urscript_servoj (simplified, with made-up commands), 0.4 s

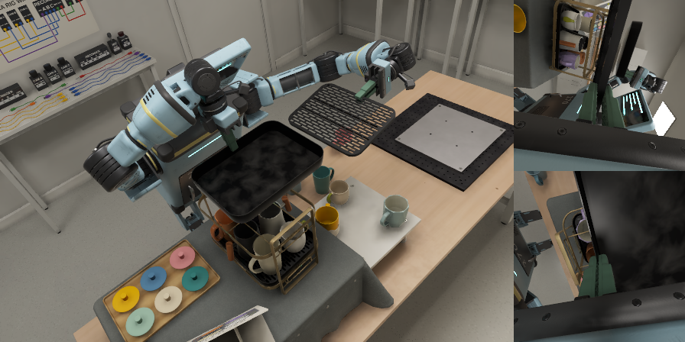R joints 155 17 -81 82 -54 108 -14, 391 -45 595, 11 8 -99, 99 -2 11, 1. L joints 119 70 -75 71 -15 94 22, 473 380 535, 0 -98 -18, 0 -18 98, 9. Torso joints 448. Base. Camera 1083 -416 1237, -61 38 -69, 65 75 -16
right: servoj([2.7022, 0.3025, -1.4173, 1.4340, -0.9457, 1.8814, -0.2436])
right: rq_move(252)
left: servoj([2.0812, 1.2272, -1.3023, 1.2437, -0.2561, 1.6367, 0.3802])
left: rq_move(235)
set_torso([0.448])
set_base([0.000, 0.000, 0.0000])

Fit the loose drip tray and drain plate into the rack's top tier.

right: servoj([2.7031, 0.3011, -1.4177, 1.4333, -0.9492, 1.8803, -0.2446])
right: rq_move(254)
left: servoj([2.0791, 1.2264, -1.3022, 1.2404, -0.2528, 1.6377, 0.3782])
left: rq_move(254)
set_base([-0.003, -0.039, 0.0028])
